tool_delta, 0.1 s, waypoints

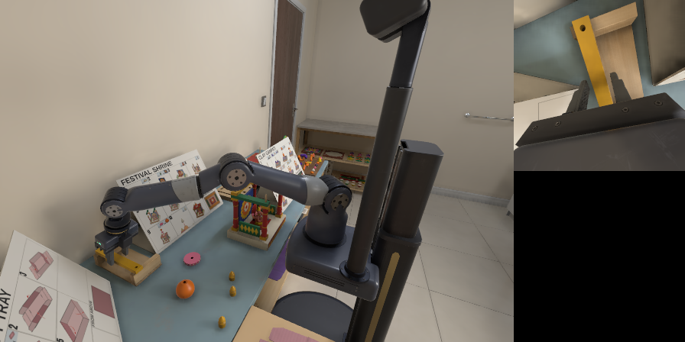R -433 569 607, -23 97 11, 44 1 90, 40. Base. Camera 632, 1 39 92, 100 -3 0

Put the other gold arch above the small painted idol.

R499500507500501500500 B500500500
